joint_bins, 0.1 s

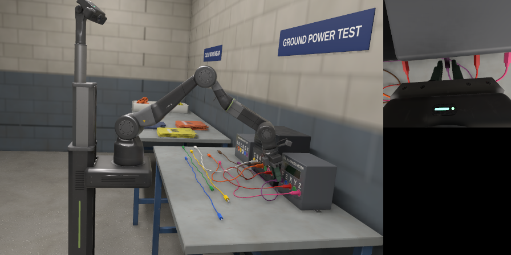R joints 15 60 58 8 43 -21, 734 -231 918, 34 0 -94, 2 -100 1, 22. Torso joints 512. Base. Camera 83 -1546 1370, 18 97 -17, 98 -17 7

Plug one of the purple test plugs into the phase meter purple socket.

128 128 128 128 128 128 53 128 128 128 128
